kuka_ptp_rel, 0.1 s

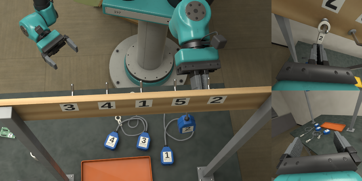R joints 25 29 133 -87 -69 8, 554 -271 219, 54 84 -3, 84 -54 -1, 94. L joints -19 27 80 -95 41 -88, 792 205 620, 91 30 -28, 34 -93 10, 5. Camera 1169 108 1379, -42 -7 -91, -20 98 2

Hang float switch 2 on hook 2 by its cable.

L: PTP_REL {A1 0.73, A2 0.05, A3 0.75, A4 -4.33, A5 -0.16, A6 2.97}
L: GRIP(0.0)
